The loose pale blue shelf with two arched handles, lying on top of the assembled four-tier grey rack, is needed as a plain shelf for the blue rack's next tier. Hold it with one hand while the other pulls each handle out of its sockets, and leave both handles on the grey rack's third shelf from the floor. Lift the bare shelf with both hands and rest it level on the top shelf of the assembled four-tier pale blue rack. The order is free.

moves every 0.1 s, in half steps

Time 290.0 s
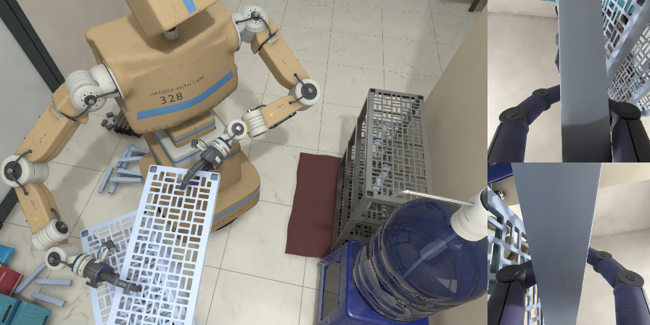C557 R424731300593504465496402478007t500495643i500518648e339699375 L453714369436518425503598521000t500506644i500492645e548700449

Ri500511498
Rt500487501i500506499
hold
Rt500500501
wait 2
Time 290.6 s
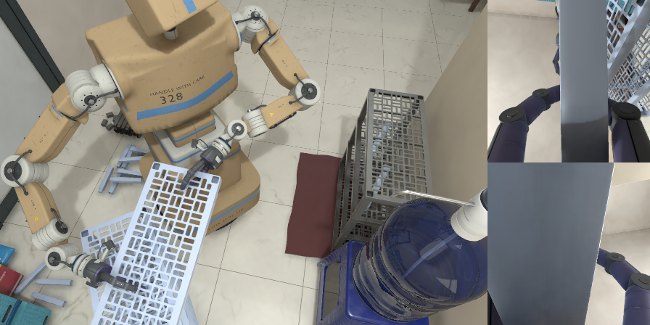C557 R424731301593504465496402478043t500470646i500529647e339699375 L453714369436518425503598521000t500506644i500492645e548700449

hold
hold
hold
R501494504
R503494505
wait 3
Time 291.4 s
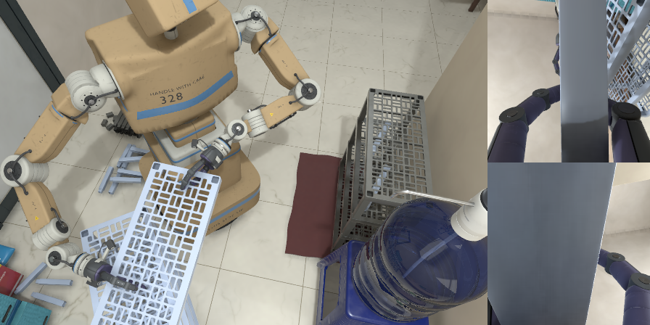C557 R425730301593504464496402478043t500470646i500529647e339699376 L453714369436518425503598521000t500506644i500492645e548700449

R480496511
R459494520
R446492525
R443492530
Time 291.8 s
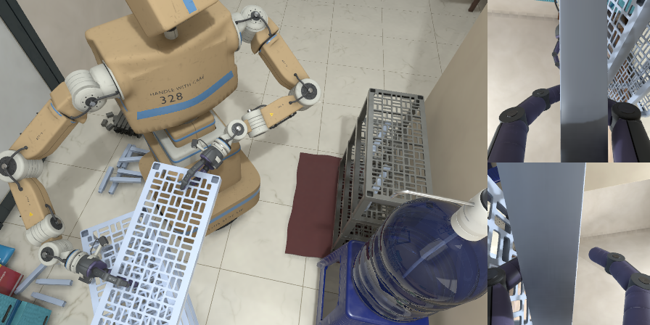C557 R417730304593504464496403478042t500470646i500529647e334696379 L453714369436518425503598521000t500506644i500492645e548700449

R446490539
R452488548498502500500 L499498502
R465486562498504499500e466456522 L494498501
R477484571498504499500 L488500501498498500500
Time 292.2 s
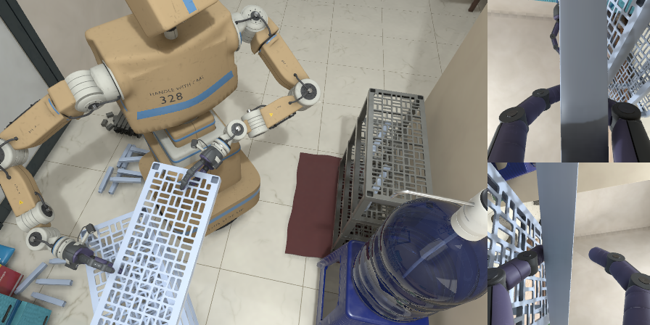C557 R407729314593505463496402479043t500470646i500529647e326687384 L452714369436518425503598521000t500506644i500492645e547700449

R485482577496504499500 L482502500
R490482580495504497500 L478504501498496500500
R493482578495502497500 L475504500497494503500
R493484576 L471504499497494503500
